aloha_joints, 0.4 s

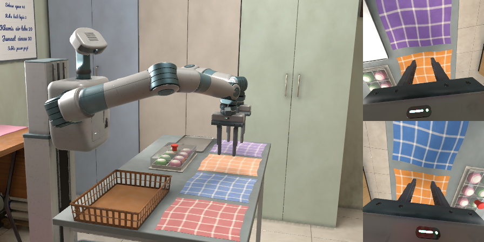R joints 111 8 -115 74 -62 74 -29, 683 4 86, 0 4 -100, -100 7 0, 50. L joints 104 34 -103 81 -76 85 -49, 699 227 84, 0 -5 -100, 100 -7 0, 50. Torso joints 558. Base. Camera 830 -1644 569, -20 96 -21, 98 21 2
[1.813, 0.595, -1.790, 1.408, -1.331, 1.490, -0.861, 0.39, 1.939, 0.140, -2.015, 1.283, -1.079, 1.291, -0.500, 0.39, 0.558, 0.000, 0.000, 0.000]

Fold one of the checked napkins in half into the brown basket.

[1.756, 0.578, -1.811, 1.412, -1.380, 1.440, -0.840, 0.39, 1.881, 0.109, -2.044, 1.271, -1.125, 1.247, -0.480, 0.39, 0.558, 0.000, 0.000, 0.000]
